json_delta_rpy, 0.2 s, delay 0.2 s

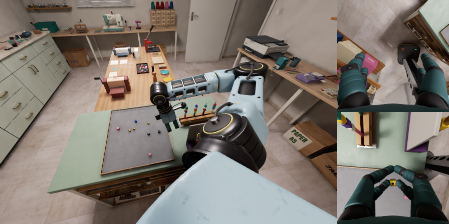R 300 -379 134, -16 -20 -97, -79 61 0, 0, tips 19 -4 130, 19 9 130, -19 13 131, -19 -13 131. L 403 319 359, 0 0 -100, 0 -100 0, 112, tips 19 66 131, 19 -66 131, -19 -66 131, -19 66 131. Base. Head -54 46. Camera 100 -66 620, 40 -57 -72, -81 -58 0

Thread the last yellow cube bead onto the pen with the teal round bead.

{"right": {"position": {"x": -9.1, "y": -40.2, "z": 11.5}, "rotation": {"roll": 0.2, "pitch": -0.2, "yaw": 13.7}}}
